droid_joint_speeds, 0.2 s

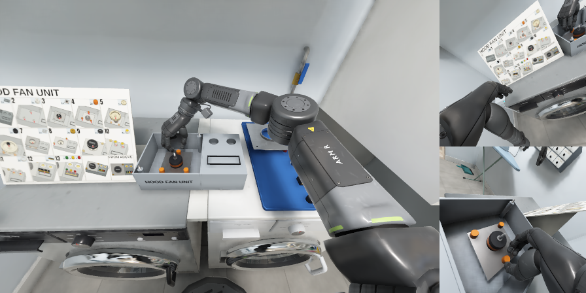R joints 105 17 -102 55 137 -73 -72, 583 -34 56, -1 0 -100, -21 98 0, 19, tips 15 30 124, 24 64 125, 6 64 125, -10 40 65, -22 40 58. L joints 124 100 -75 124 97 -92 20, 332 422 204, 0 0 -100, -100 9 0, 96, tips 15 12 123, 21 -106 124, 4 -106 125, -13 -107 122, -28 -104 102. Torso joints 204. Base. Head -20 35. Camera 142 -28 445, 69 -28 -67, -34 -94 5

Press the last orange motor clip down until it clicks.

[-0.05, 0.01, 0.00, 0.02, -0.03, 0.04, -0.02, 0.80, 0.000, 0.000, 0.000, 0.000, 0.000, 0.000, 0.000, 0.000, 0.000, 0.000, 0.000, 0.000, -0.002, -0.001, 0.008, 0.00, 0.00, 0.00, 0.00, 0.00, 0.00, 0.00, 0.00, 0.000, 0.000, 0.000, 0.000, 0.000, 0.000, 0.000, 0.000, 0.000, 0.000, 0.000, 0.000, 0.000, 0.000, 0.000, 0.001, 0.000, 0.000, 0.00, 0.00, 0.00]
